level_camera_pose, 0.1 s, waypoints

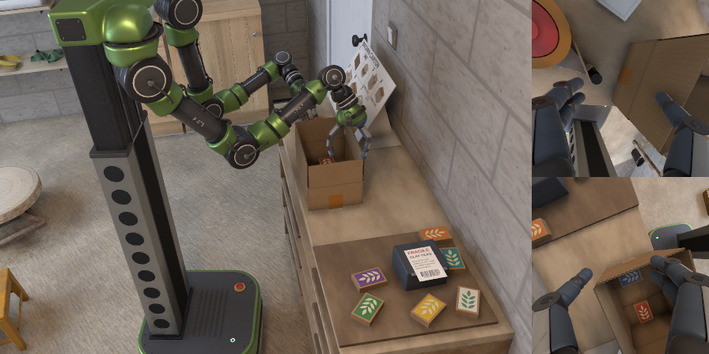R 178 962 1334, -12 94 -32, -98 -7 18, 80, tips 0 -49 145, 12 49 146, -12 48 146. L 83 1045 1674, 29 88 -39, 33 -47 -82, 99, tips 0 59 145, 12 -58 146, -12 -58 147. Base. Camera 1193, -5 61 79, 100 8 0
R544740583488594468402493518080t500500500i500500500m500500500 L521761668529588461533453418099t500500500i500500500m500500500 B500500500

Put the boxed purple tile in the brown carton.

R549750551471591470421495561082t500498500m500501500 L521761668529588462533453418100i500500501
